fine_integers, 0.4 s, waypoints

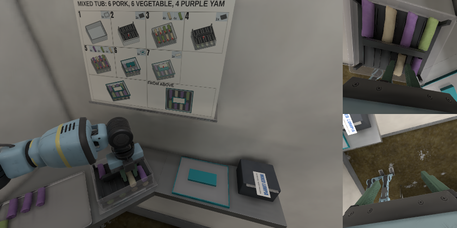R 329 -362 1023, 0 0 -100, 0 -100 0, 110. L 472 253 868, -1 0 -100, 69 -72 -1, 28. Base. Head 14 35. Camera 172 21 1385, 80 20 -57, 24 -97 0
32859,-36206,102256,-31408,9,-7,11000,47216,25302,86760,-29089,-11721,69,2846,0,0,0,2421,6102

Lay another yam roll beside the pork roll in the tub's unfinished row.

32816,-36229,102293,-31414,13,1,11000,45394,29828,90588,-29092,-11721,81,2846,18,1,5,2281,6140
